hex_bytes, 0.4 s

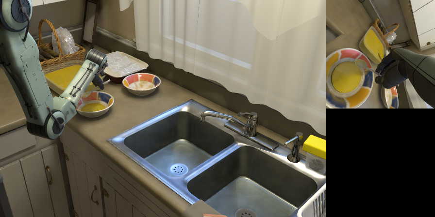R -285 763 1475, 24 91 33, -54 -16 83, 6, tips 20 41 148, 31 65 149, 8 66 149, -13 49 70. Camera 1803, 0 52 86, 100 -1 0

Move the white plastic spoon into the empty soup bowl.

7E780C7C3800800800FFF800800800800800800800800800800800800
